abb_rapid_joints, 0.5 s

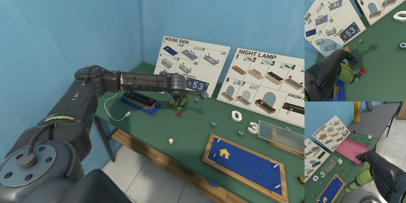R joints 77 115 -36 138 -82 76 -65, 323 -364 1106, 55 52 -65, 47 -84 -27, 96, tips 15 -12 123, 21 106 124, 4 106 125, -13 107 122, -28 104 102. L joints 82 51 -89 102 49 -72 72, 555 245 839, -1 0 -100, -97 -24 1, 34, tips 15 -22 125, 24 -71 126, 6 -71 125, -10 -40 66, -21 -39 60. Torso joints 328. Base. Head 39 41. Camera 86 52 1305, 58 47 -66, 63 -78 0
T_ROB_R: MoveAbsJ [77.1,114.6,-35.8,137.9,-82.2,75.7,-65.1], vmax, fine, tool0;
T_ROB_R: g_MoveTo 96.0;
T_ROB_R: Set_thumb [14.9,-12.0,123.1];
T_ROB_R: Set_index [21.1,105.6,124.2];
T_ROB_R: Set_middle [3.9,106.3,125.3];
T_ROB_R: Set_ring [-12.6,106.7,121.6];
T_ROB_R: Set_little [-28.2,104.4,102.2];
T_ROB_L: MoveAbsJ [82.1,50.8,-89.0,102.3,49.3,-72.3,72.0], vmax, fine, tool0;
T_ROB_L: g_MoveTo 34.1;
T_ROB_L: Set_thumb [15.2,-22.2,124.6];
T_ROB_L: Set_index [23.9,-71.2,125.6];
T_ROB_L: Set_middle [5.9,-71.4,125.1];
T_ROB_L: Set_ring [-9.9,-40.1,65.6];
T_ROB_L: Set_little [-21.5,-39.1,59.6];
Set_torso [328.5];
Set_base [0.0,0.0,0.0];
Set_head [38.8,41.3];

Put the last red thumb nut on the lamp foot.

T_ROB_L: MoveAbsJ [77.9,49.6,-89.9,100.6,44.8,-71.2,76.7], vmax, fine, tool0;
T_ROB_L: g_MoveTo 34.3;
T_ROB_L: Set_thumb [15.1,-22.3,124.6];
T_ROB_L: Set_index [23.9,-71.1,125.6];
T_ROB_L: Set_middle [6.0,-71.5,125.9];
T_ROB_L: Set_ring [-9.9,-39.9,66.0];
T_ROB_L: Set_little [-20.8,-39.5,59.2];
Set_base [0.0,0.2,0.0];
